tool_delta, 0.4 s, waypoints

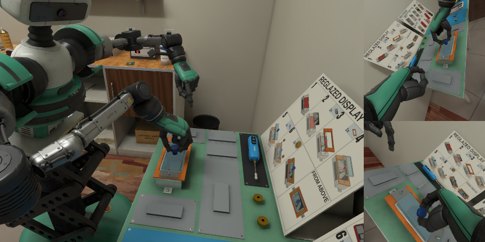R -17 442 593, -1 100 3, 98 1 17, 19, tips 14 28 124, 23 63 125, 6 62 125, -10 43 56, -22 42 51. L 12 394 848, 0 100 1, -58 -1 81, 0, tips 33 -78 95, 29 -110 121, 5 -40 64, -10 -38 59, -22 -38 54. Base. Camera 513, 0 51 86, 100 -1 0

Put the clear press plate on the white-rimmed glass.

R500500500500500500510t500494500i500507500m500507500r500500501l501500500 L500500500t500499499m500500500r500500500l500500500 B500500500
